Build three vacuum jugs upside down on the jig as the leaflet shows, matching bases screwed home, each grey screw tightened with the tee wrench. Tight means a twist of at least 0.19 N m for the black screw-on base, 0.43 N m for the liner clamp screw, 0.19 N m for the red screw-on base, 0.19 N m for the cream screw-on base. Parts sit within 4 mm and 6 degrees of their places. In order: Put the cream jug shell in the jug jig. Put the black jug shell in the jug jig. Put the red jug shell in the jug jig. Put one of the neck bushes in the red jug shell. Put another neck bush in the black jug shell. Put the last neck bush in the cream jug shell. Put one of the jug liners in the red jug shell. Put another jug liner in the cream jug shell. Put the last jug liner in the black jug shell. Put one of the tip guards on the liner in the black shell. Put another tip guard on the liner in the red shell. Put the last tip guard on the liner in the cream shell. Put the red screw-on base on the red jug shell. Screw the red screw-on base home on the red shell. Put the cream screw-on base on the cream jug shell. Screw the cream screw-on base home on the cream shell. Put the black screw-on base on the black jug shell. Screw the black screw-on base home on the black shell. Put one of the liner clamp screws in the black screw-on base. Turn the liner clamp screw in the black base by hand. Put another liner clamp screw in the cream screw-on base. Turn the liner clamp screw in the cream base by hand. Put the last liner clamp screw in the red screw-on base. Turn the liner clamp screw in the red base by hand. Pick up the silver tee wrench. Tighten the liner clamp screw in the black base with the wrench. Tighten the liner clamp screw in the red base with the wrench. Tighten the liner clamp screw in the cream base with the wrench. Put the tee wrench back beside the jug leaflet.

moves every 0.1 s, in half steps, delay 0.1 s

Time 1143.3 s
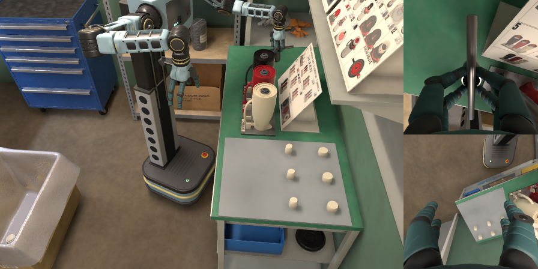C546 R476696493500600501547500588111t519434631i519566631m481566631r481434631e401650509 L595767673504600503520502402009t520513629i519488630m481488630r481514630e523717705

L466346456502434494500e536432535
L458360450500422490500e536438522
L452376439500406487500e538442511
L445392431498392483500e540446499
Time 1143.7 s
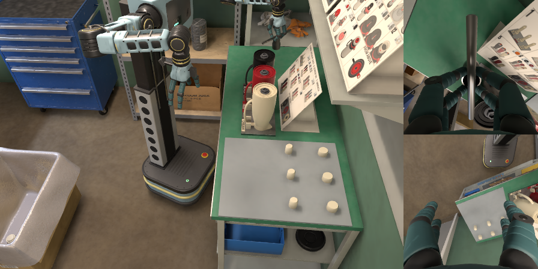C546 R476696493500600500547500588111t519434631i519566631m481566631r481434631e401650509 L590744666508599506555501416009t520513629i519488630m481488630r481514630e528707711

L440410425498382480500e543452486
L440428422497380479500e544458474
L441450420493378476500e544466466
L441468420492378475500e543470460
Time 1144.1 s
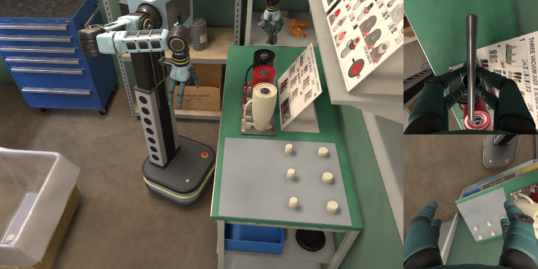C546 R476696493500600500547500588111t519434631i519566631m481566631r481434631e401650509 L581730654513598512593492465009t520513629i519488630m481488630r481514630e534699710

L441490420490380474500e541476453
L442506423490382471500e539480449
L445522429490390471500e535484448
L451532436489402473500e529488449
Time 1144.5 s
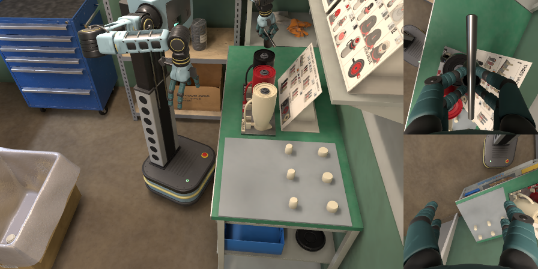C546 R476696492500600500547500588111t519434631i519566631m481566631r481434631e401650509 L572729641518597519592477530009t520513629i519488630m481488630r481514630e541695704

L461530450489424478500e523488459
L473524467493448484500e517488470
L484512482495470491500e511490480
hold
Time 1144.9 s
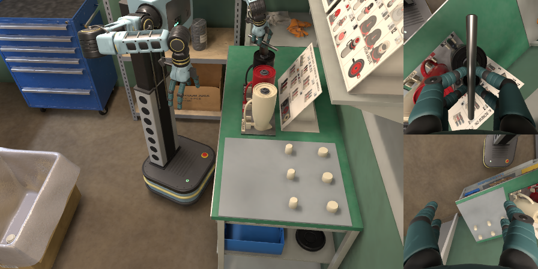C546 R476696492500600501547500588111t519434631i519566631m481566631r481434631e401650509 L567735633522595523569469565009t520513629i519488630m481488630r481514630e545693697

L496498499t498481491i501532479m501532479r501467479
Li501532479m501532479r501467479
Li501532479m501532479r501467479
Li501532479m501532479r501467478
Li501532479m501532479r501467478
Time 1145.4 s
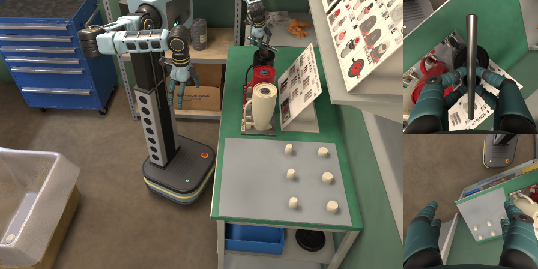C546 R476696492500600501547500588111t519434631i519566631m481566631r481434631e401650509 L566735632522595522566469568009t520513629i519488630m481488630r481514630e545692696

Li501532479m501532479r501467478
L497496503i501532479m501532479r501467479
Li501532479m501532479r501467479
Li501532479m501532479r501467479
Li501532479m501532479r501467479
L496496502i501532479m501532479r501467479
Li501532479m501532479r501467479
Li501532479m501532479r501467479
L499500504i502532479m502532479r501467479
L501506506500502500500i502532479m502532479r502467479e502492504
L501510508i502532479m502532479r502467479e501490508
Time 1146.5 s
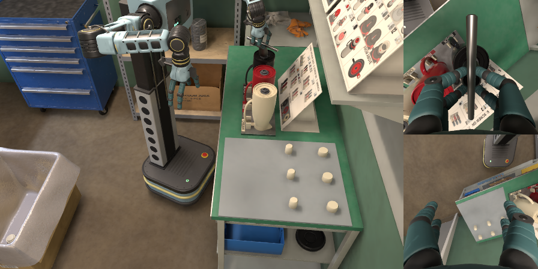C546 R476696492500600501547500588111t519434631i519566631m481566631r481434631e401650509 L566735633522595522566469568009t520513629i519488630m481488630r481514630e545692696

L502508507i502532479m502532479r502467479e502488507
L502502510i502532479m502532479r502467479e502488507
L505498509i502532479m502532479r502467479e502490504
L507496511499500502500i502532479m502532479r502467479
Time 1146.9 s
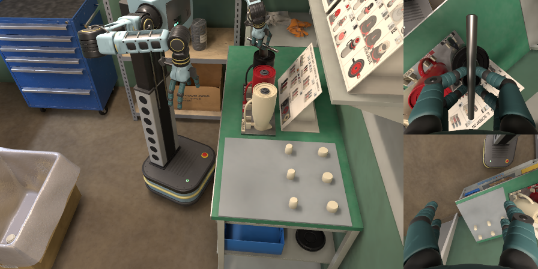C546 R476696492500600501547500588111t519434631i519566631m481566631r481434631e401650509 L567737634522595522567469568009t520513629i519488630m481488630r481514630e545691697

L510494513495500506500i502532479m502532479r502467478
L512494517488500511500i502532479m502532479r502467478
L515494520480500518500i502532479m502532479r502467478
L513494519480496518500i502532479m502532479r502467478
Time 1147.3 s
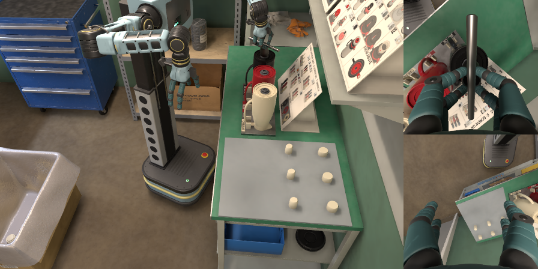C546 R476696492500600501547499588111t519434631i519566631m481566631r481434631e401650509 L569737635518597518568474569009t520513629i519488630m481488630r481514630e545689700

L510494516483492514500i502532479m502532479r502467478
L507494511488496511500i502532479m502532479r502467478
L504496508492508509500i502532479m502532479r502467478
L504498508492512509500i502532479m502532479r502467478
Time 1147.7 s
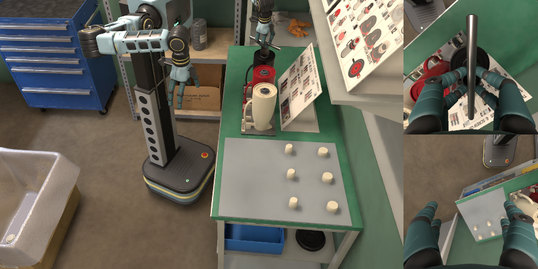C546 R476696493500600501547500588111t519434631i519566631m481566631r481434631e401650509 L570737637509599510568487572009t520513629i519488630m481488630r481514630e543688705

L505498509490506510500i502532479m502532479r502467478
L505502509485498511500i502532479m502532479r502467478
L504506508487496510500i502532479m502532479r502467478
L501506506491496508500i502532479m502532479r502467478
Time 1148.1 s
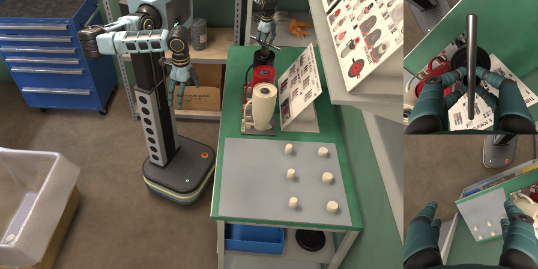C546 R476696492500600501547499588111t519434631i519566631m481566631r481434631e401650509 L571738638503600503571495571009t520513629i519488630m481488630r481514630e542687707

Li502532479m502532479r502467478
Li502532479m502532479r502467478
Li502532479m502532479r502467478
Li502532479m502532479r502467478
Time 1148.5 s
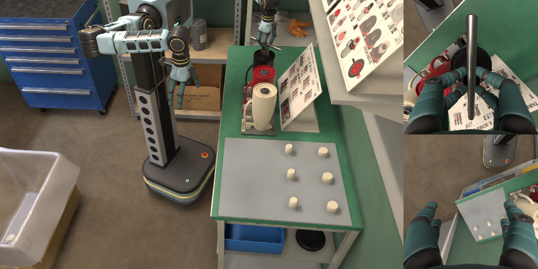C546 R476696492500600501547500588111t519434631i519566631m481566631r481434631e401650509 L572739638500600500570500572009t520513629i519488630m481488630r481514630e541687709

Li502532479m502532479r502467478
L496496502500508500500i502532479m502532479r502467478
L496498502500546500500i502532479m502532479r502467478
L496498502500590500500t498482491i502532479m502532479r502467478
L497496503500622500500i502532479m502532479r502467478
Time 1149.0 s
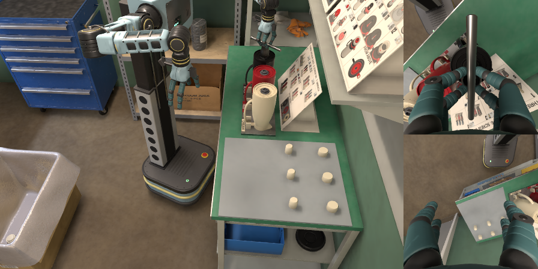C546 R476696492500600501547500588111t519434631i519566631m481566631r481434631e401650509 L571739638500600500574500567009t520513629i519488630m481488630r481514630e541687709

L497496503500638500500i502532479m502532479r502467478
L496496505500644500500i502532479m502532479r502467478
L496496505500646500500i502532479m502532479r502467478
L497496503500646500500i502532479m502532479r502467478
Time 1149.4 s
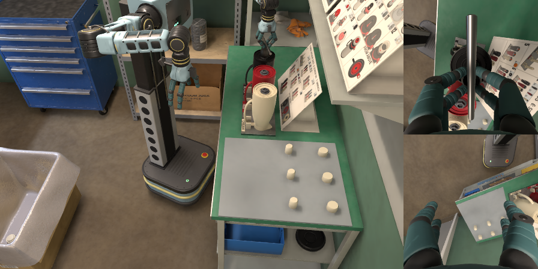C546 R476696492500600501547500588111t519434631i519566631m481566631r481434631e401650509 L571739639500600500600500502009t520513629i519488630m481488630r481514630e541686709

L497496503500646500500i502532479m502532479r502467478
L497496503500646500500i502532479m502532479r502467478
L497496503500646500500i502532479m502532479r502466478
L499496504500646500500i502532479m502532479r502466478e503490500
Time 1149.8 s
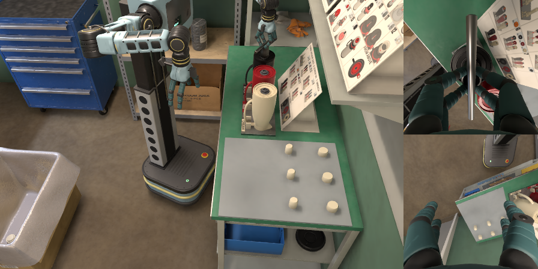C546 R476696492500600501547500588111t519434631i519566631m481566631r481434631e401650509 L571739639500600500570500429009t520513629i519488630m481488630r481514630e541686709

L499496504500646500500i502532479m503532479r502466478
L500496503500646500500i503532479m503532479r502466478
L499498502500646500500i503532479m503532479r503466478
L499496502500646500500i503532479m503532479r503466478
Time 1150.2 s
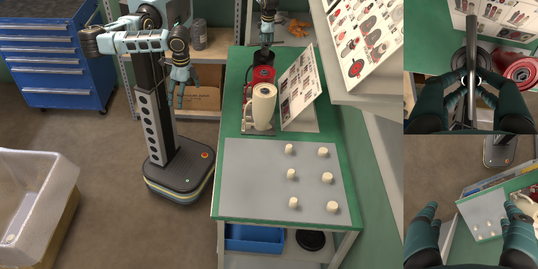C546 R476696492500600501547500588111t519434631i519566631m481566631r481434631e401650509 L572739639500600500496500400009t520513629i519488630m481488630r481514630e541684709

L499496502500646500500i503532479m503532479r503466478
L499496502500646500500i503532479m503532479r503466478
L499496502500646500500i503532479m503532479r503466478
L499496502500646500500i503532479m503532479r503466478
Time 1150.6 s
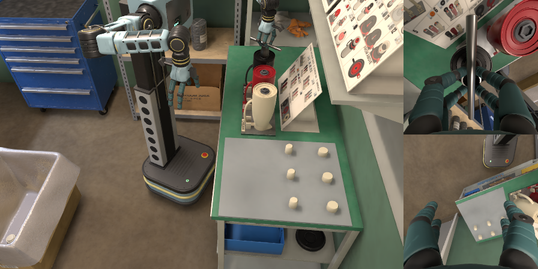C546 R476696492500600501547500588111t519434631i519566631m481566631r481434631e401650509 L572739639500600501425500434009t520513629i519488630m481488630r481514630e541684709

L499496502500646500500i503532479m503532479r503466478
L499496502500646500500i503532479m503532479r503466478
L497496500500642500500i503532479m503532479r503466478e504488498
L497496500500620500500i503532479m503532479r503466478
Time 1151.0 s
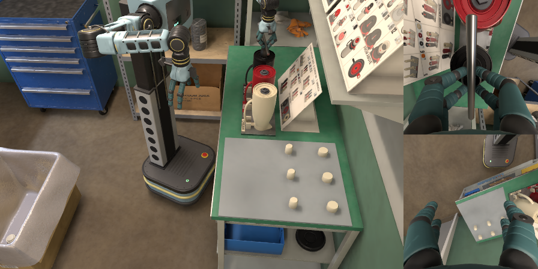C546 R476696492500600501547500588111t519434631i519566631m481566631r481434631e401650509 L572739639500600500400500510009t520513629i519488630m481488630r481514630e541683709

L497496500502592501500i503532479m503532479r503466478
L499496502502556501500i503533479m503532479r503466478
Lt497482491i503533478m503531479r503466477
L497496503500512500500t498481490i500533479m500531479r500467480
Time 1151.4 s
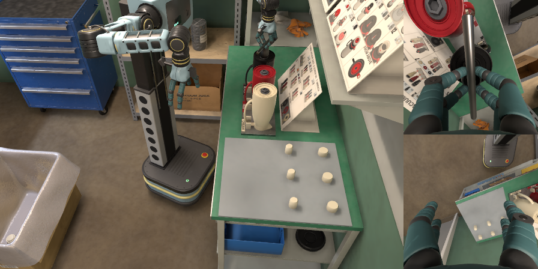C546 R476696492500600501547500588111t519434631i519566631m481566631r481434631e401650509 L572739638500600500421500562009t520512629i519487630m481489630r481514630e542682709

hold
hold
hold
L499496502500514500500
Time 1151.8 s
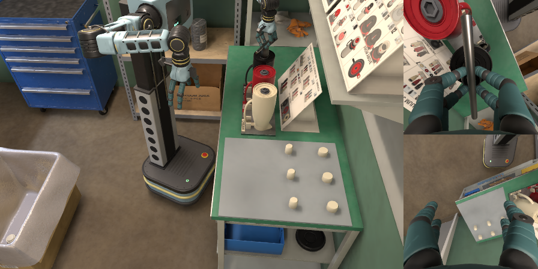C546 R476696492500600501547500588111t519434631i519566631m481566631r481434631e401650509 L572739639500600500424500565008t521512629i519487630m481489630r481514630e542682709

L497496500500522500500
L497496500500522500500
hold
L497496503
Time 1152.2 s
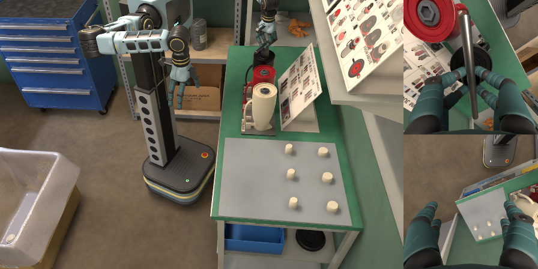C546 R476696492500600501547500588111t519434631i519566631m481566631r481434631e401650509 L572739638500600500429500571008t521512629i519487630m481489630r481515630e542682709

hold
hold
hold
L497496503500498500500
L497496503500494500500
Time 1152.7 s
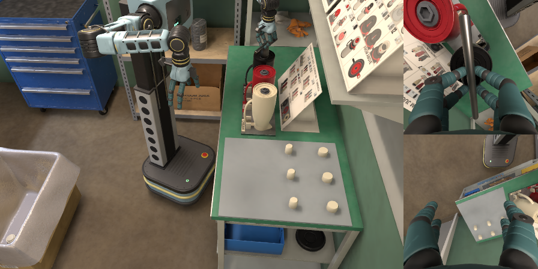C546 R476696492500600501547500588111t519434631i519566631m481566631r481434631e401650509 L572739638500600500430500571008t521512629i519487630m481489630r481515630e542682709

L497496503500490500500
L499496502500490500500
hold
L497494500500496500500
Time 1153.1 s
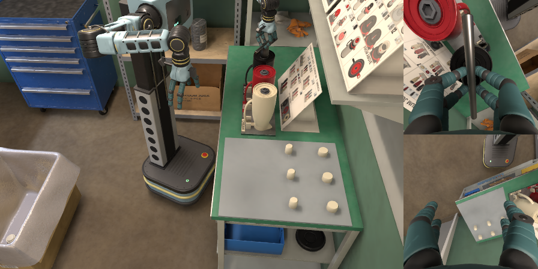C546 R476696492500600501547500588111t519434631i519566631m481566631r481434631e401650509 L572739639500600500426500567008t521512629i519488630m481489630r481514630e542682709

L496482502
L496466502
L497456497500490500500
L498454493500476503500
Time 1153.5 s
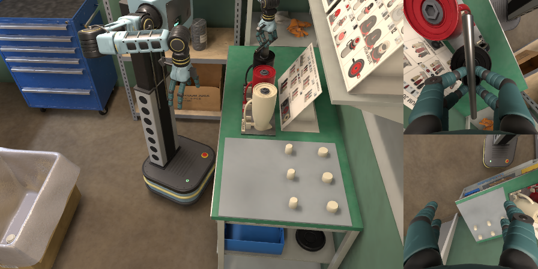C546 R476696492500600501547500588111t519434631i519566631m481566631r481434631e401650509 L572737639500600500425500566008t521512629i519488630m481489630r481514630e542682709

L499462486499444504500
L500472482501416506500
L499480476501392508500
L499484473501382508500
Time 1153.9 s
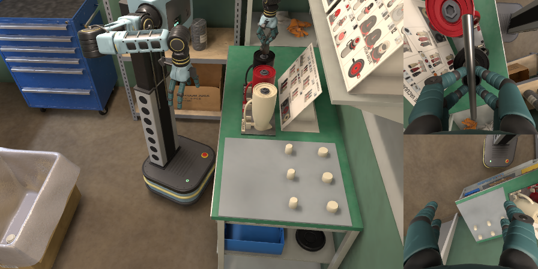C546 R476696493500600501547500588111t519434631i519566631m481566631r481434631e401650509 L572732636497600500408498539008t521512629i519488630m481489630r481514630e543681707

L499488473501378508500
L499490473501378508500
L499490473501376508500
L499488473501376508500
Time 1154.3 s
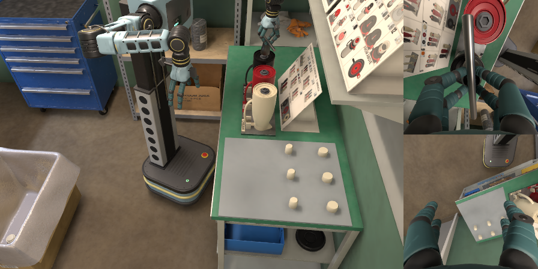C546 R476696492500600500547500588111t519434631i519566631m481566631r481434631e401650509 L572730631493600497404493473008t521512629i519488630m481489630r481514630e545682703

L499490473502376510500
L497490472505376512500
L499490473507376514500
L499490473510378516500
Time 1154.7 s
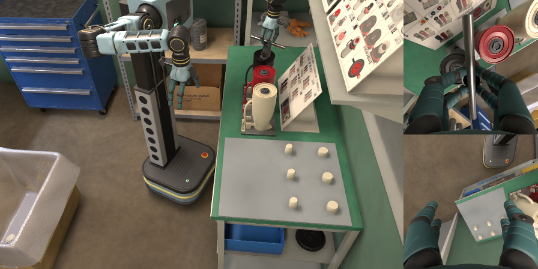C546 R476696492500600501547500588111t519434631i519566631m481566631r481434631e401650509 L572729627490599494444489418008t521512629i519488630m481489630r481514630e546683700

L498492475510378516500e509500476
L498492475510378516500
L498494475510378516500
L499496473509378518500
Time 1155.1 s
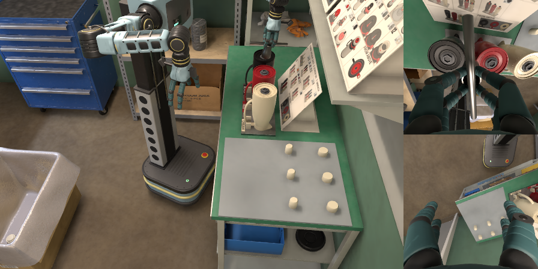C546 R476696492500600501547500588111t519434631i519566631m481566631r481434631e401650509 L572729622486599491510493401008t521512629i519488630m481489630r481514630e548684697

L499500473509378518500
L499502473510378519500
L499504473515378520500
L499506473517380524500
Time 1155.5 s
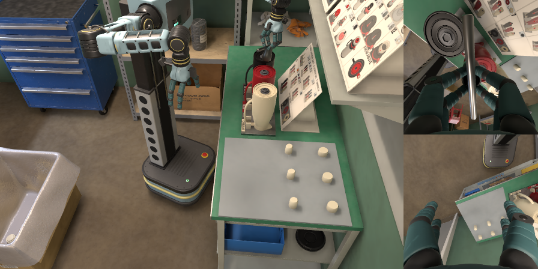C546 R476696492500600501547500588111t519434631i519566631m481566631r481434631e401650509 L572729617484598486571502429008t521512629i519488630m481489630r481514630e548685694

L499508476518380525500
L499510476520380527500
L499512476520380527500
L498514475520382527500
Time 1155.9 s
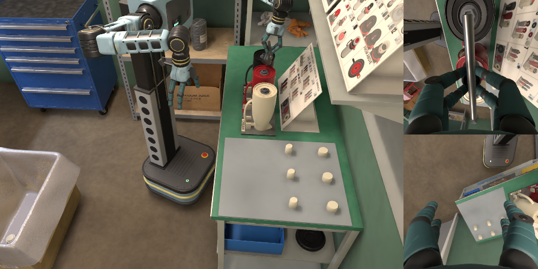C546 R476696492500600501547500588111t519434631i519566631m481566631r481434631e401650509 L573731613480597484598519490008t521512629i519488630m481489630r481514630e549687690

L498514477517390524500
L498512480516402521500
L499508486512424517500
L498504490508446512500
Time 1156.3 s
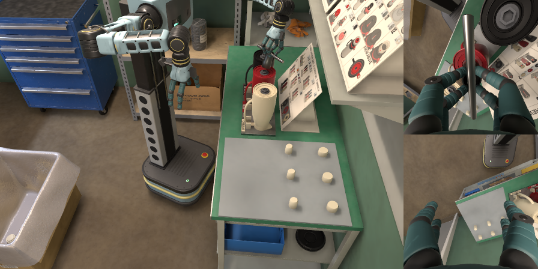C546 R476696492500600501547500588111t519434631i519566631m481566631r481434631e401650509 L573734608478596481583529548008t521512629i519488630m481489630r481514630e549689687

L498502496505470507500
hold
hold
L497496503500498500500
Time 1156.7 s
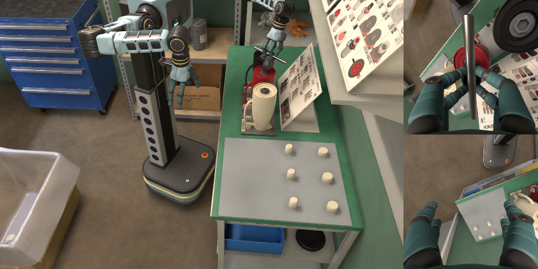C546 R476696492500600501547500588111t519434631i519566631m481566631r481434631e401650509 L573735607477595480571530563008t521512629i519488630m481489630r481514630e549690686

L497494503
hold
hold
L498500499499506502500
L498506496499512502500
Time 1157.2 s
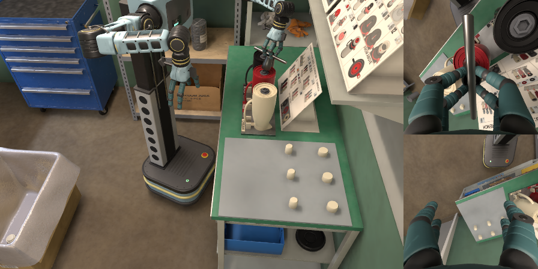C546 R476696492500600501547500588111t519434631i519566631m481566631r481434631e401650509 L573735607477595480571530564008t521512629i519488630m481489630r481514630e549690686

L495508493
L494506495
L491500495
L488498495500500497500
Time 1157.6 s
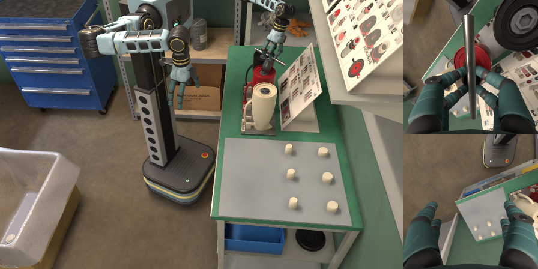C546 R476696492500600501547500588111t519434631i519566631m481566631r481434631e401650509 L572737606475595481574531560008t521512629i519488630m481489630r481514630e549690684

L487494494502500494500
L484494492506500489500
L480492489514500483500
L479494488518500478500
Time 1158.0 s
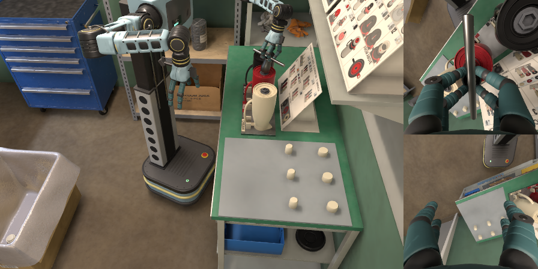C546 R476696492500600501547500588111t519434631i519566631m481566631r481434631e401650509 L570737605479596483575527561008t521512629i519488630m481489630r481514630e549690684

L480494489517496480500
L486496491511492486500
L489496494508502491500
L491496498506512492500
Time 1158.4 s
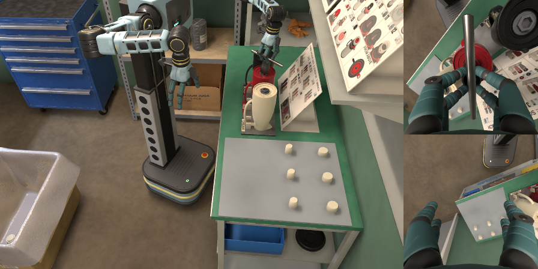C546 R476696492500600501547500588111t519434631i519566631m481566631r481434631e401650509 L568737603490599491575514564008t521512629i519488630m481489630r481514630e550689681

L490498497509510489500
L488500495510502485500
L490504497510496485500
L494508501509496489500
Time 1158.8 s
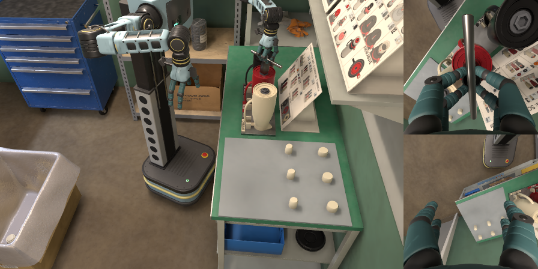C546 R476696492500600501547500588111t519434631i519566631m481566631r481434631e401650509 L567737602496600497579505562008t521512629i519488630m481489630r481514630e550689678

L496506502506498492500
hold
L497498503
hold
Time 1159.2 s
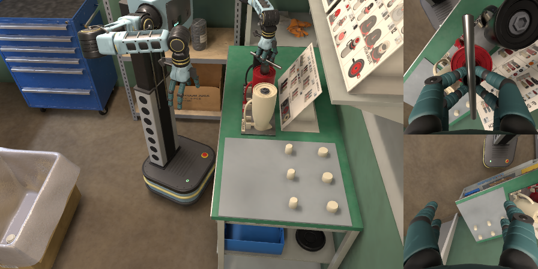C546 R476696492500600501547499588111t519434631i519566631m481566631r481434631e401650509 L567739602500600500578500563008t521512629i519488630m481489630r481514630e551689677

hold
L497496503499546502500
L497496503500592500500
L496496505500628500500
L496496505500642500500
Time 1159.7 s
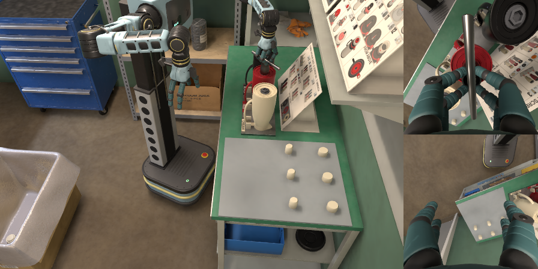C546 R476696492500600501547499588111t519434631i519566631m481566631r481434631e401650509 L567739602500600500588500547008t521512629i519488630m481489630r481514630e551688677

L496496505500646500500
L498496506500648500500
L498496506500648500500
L498496506500648500500
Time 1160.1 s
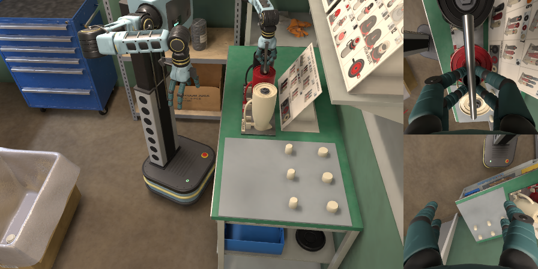C546 R476696492500600501547499588111t519434631i519566631m481566631r481434631e401650509 L567739602500600500595500469008t521512629i519488630m481489630r481514630e551686677

L499496504500648500500
L499496504500648500500
L501496506500648500500
L501496506500648500500
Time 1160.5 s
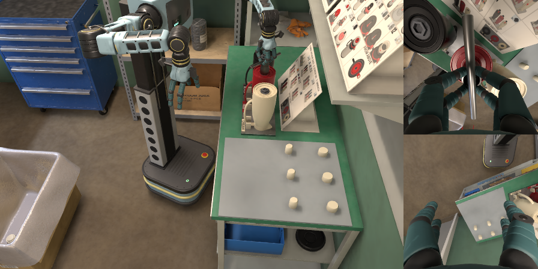C546 R476696492500600501547499588111t519434631i519566631m481566631r481434631e401650509 L567739602500600500542500409008t521512629i519488630m481489630r481514630e552685678

L501496506500648500500
L500496503500648500500
L500496503499648502500
L500496503499648502500
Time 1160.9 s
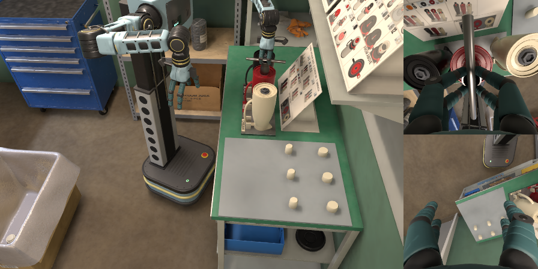C546 R476696492500600501547499588111t519434631i519566631m481566631r481434631e401650509 L567739603500600501461501408008t521512629i519488630m481489630r481514630e552683678

L500496503500648500500
L500496503498648499500
L499496502500650500500
L500496500500650500500
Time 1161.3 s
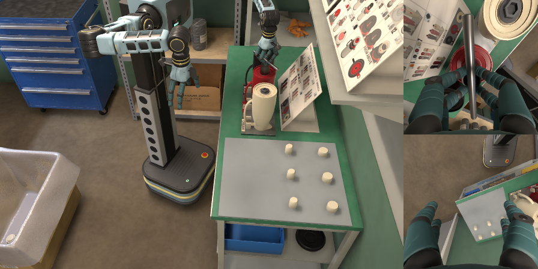C546 R476696492500600501547499588111t519434631i519566631m481566631r481434631e401650509 L568739603500600500406500466008t521512629i519488630m481489630r481514630e552682678

L500496500500648500500
L500496500499644502500
L499496502500622500500
L499496502500594500500
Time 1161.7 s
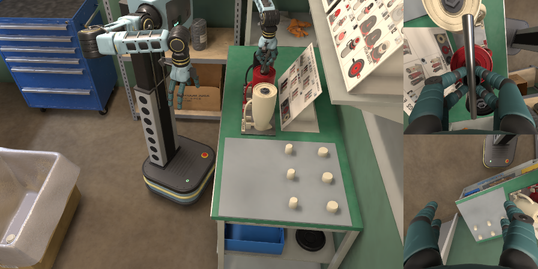C546 R476696492500600501547499588111t519434631i519566631m481566631r481434631e401650509 L568739602500600500411500546008t521512629i519488630m481489630r481514630e552681678

L499496502500558500500
hold
hold
L497496503
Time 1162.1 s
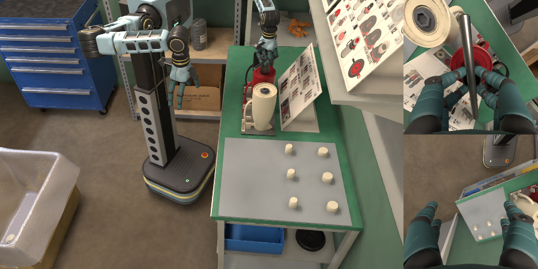C546 R476696492500600501547499588111t519434631i519566631m481566631r481434631e401650509 L568739602500600500436500577008t521512629i519487630m481489629r481515630e553680677

hold
hold
L497496503500498500500
L497496503500494500500
L497496503500492500500
